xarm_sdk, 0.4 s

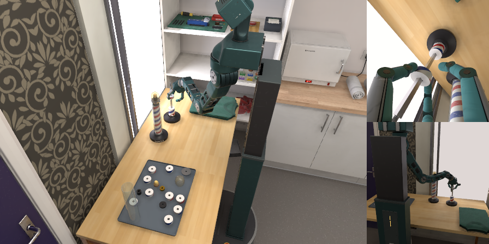R 482 -420 200, 44 -5 -90, -34 92 -22, 52, tips 0 -34 152, 30 17 153, -30 17 152. Base. Camera -56 1059 1271, 23 -73 -64, -96 -29 -1
arm.set_servo_cartesian([482.4, -420.2, 200.3, -166.4, 23.0, -154.5])
arm.set_gripper_position(300)
arm.move_thumb(0.0, -34.4, 152.3)
arm.move_index(29.9, 17.3, 152.6)
arm.move_middle(-29.5, 17.0, 152.5)
base.move(0.0, 0.0, 0.0)

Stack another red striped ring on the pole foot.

arm.set_servo_cartesian([482.4, -420.4, 119.5, -166.4, 22.9, -154.5])
arm.set_gripper_position(282)
arm.move_thumb(0.0, -31.6, 151.6)
arm.move_index(30.6, 17.1, 152.4)
arm.move_middle(-27.3, 15.5, 151.9)
base.move(0.1, 0.0, 0.0)
